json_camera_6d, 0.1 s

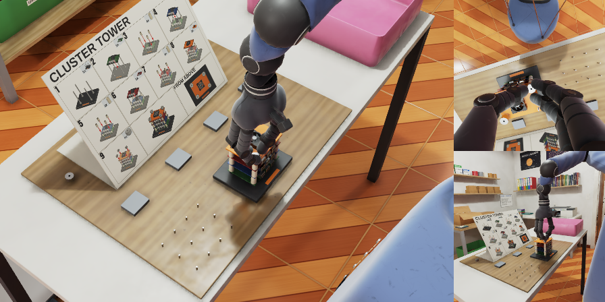R 62 -3 1207, 1 62 78, -84 43 -34, 2, tips 0 -13 176, 15 12 178, -15 12 178. Camera 1088, 0 -62 -78
{"arm": {"position": [0.062, -0.003, 1.207], "rotation": [0.549, 0.651, -0.524, -0.836, 0.435, -0.336], "gripper": 0.002, "thumb": [0.000, -0.013, 0.176], "index": [0.015, 0.012, 0.178], "middle": [-0.015, 0.012, 0.178]}}

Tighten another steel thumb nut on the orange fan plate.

{"arm": {"position": [0.062, -0.004, 1.207], "rotation": [0.841, 0.423, -0.336, -0.540, 0.666, -0.514], "gripper": 0.003, "thumb": [0.000, -0.014, 0.176], "index": [0.015, 0.012, 0.179], "middle": [-0.015, 0.013, 0.178]}}
